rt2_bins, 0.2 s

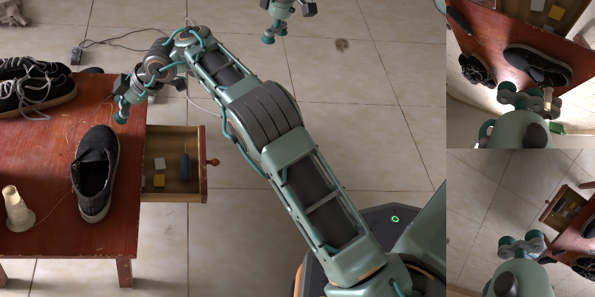R 615 -158 540, 0 0 -100, 0 100 0, 40. L 753 192 432, 44 27 -86, -72 68 -15, 40. Camera 126 661 1208, 38 -54 -75, -74 -67 10

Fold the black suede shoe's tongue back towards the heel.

1 128 128 128 128 128 128 0 128 128 128 128 128 128 0
